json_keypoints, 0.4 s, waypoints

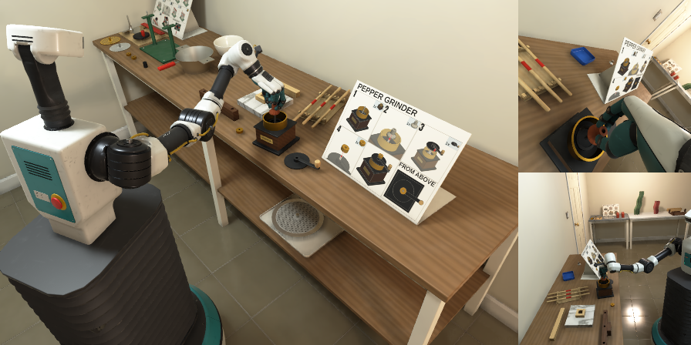R 665 -297 167, 0 0 -100, 2 -100 0, 10, tips 15 32 124, 24 57 126, 7 58 125, -10 40 59, -21 40 54. Base. Camera -468 -807 909, 67 36 -65, 41 -91 -7
{"arm": {"points": [665.8, -296.2, 286.6, 665.0, -281.5, 166.5, 665.6, -311.8, 166.6], "thumb": [15.2, 32.2, 124.0], "index": [24.3, 57.1, 125.6], "middle": [6.5, 58.0, 124.8], "ring": [-9.7, 40.4, 59.1], "little": [-21.3, 40.0, 53.8]}, "base": [0.0, 0.0, 0.000]}

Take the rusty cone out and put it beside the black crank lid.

{"arm": {"points": [639.7, -334.6, 305.4, 638.3, -325.0, 185.4, 640.1, -344.9, 185.5], "thumb": [16.2, 43.2, 121.0], "index": [23.2, 51.6, 124.0], "middle": [6.0, 53.3, 123.1], "ring": [-9.7, 41.9, 56.1], "little": [-21.3, 41.0, 51.8]}, "base": [0.1, -0.1, 0.000]}
